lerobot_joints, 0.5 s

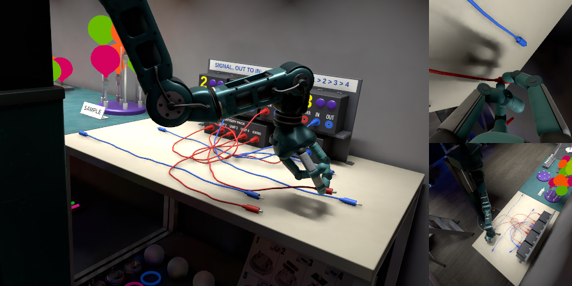R joints 44 17 92 4 -109 44, 384 -357 54, 9 -61 -79, 2 -79 61, 21, tips 0 30 107, 11 6 150, -12 7 150. Torso joints 685. Base. Camera -373 -567 367, 80 52 -29, 56 -82 8
{"j1.pos": 43.5, "j2.pos": 17.4, "j3.pos": 92.3, "j4.pos": 3.9, "j5.pos": -108.9, "j6.pos": 43.7, "grip.pos": 14, "thumb_x.pos": 0.0, "thumb_y.pos": 29.8, "thumb_z.pos": 106.7, "index_x.pos": 11.0, "index_y.pos": 6.4, "index_z.pos": 149.9, "middle_x.pos": -11.8, "middle_y.pos": 6.8, "middle_z.pos": 150.3, "t1.pos": 685.1, "forward.pos": 0.0, "left.pos": 0.0, "turn_left.pos": 0.0}

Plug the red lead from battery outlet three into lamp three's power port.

{"j1.pos": 39.5, "j2.pos": 11.8, "j3.pos": 107.5, "j4.pos": 3.2, "j5.pos": -106.8, "j6.pos": 33.6, "grip.pos": 14, "thumb_x.pos": 0.0, "thumb_y.pos": 29.7, "thumb_z.pos": 106.7, "index_x.pos": -11.8, "index_y.pos": -6.5, "index_z.pos": 133.3, "middle_x.pos": 11.0, "middle_y.pos": -6.1, "middle_z.pos": 133.5, "t1.pos": 685.1, "forward.pos": 0.0, "left.pos": 0.0, "turn_left.pos": 0.0}
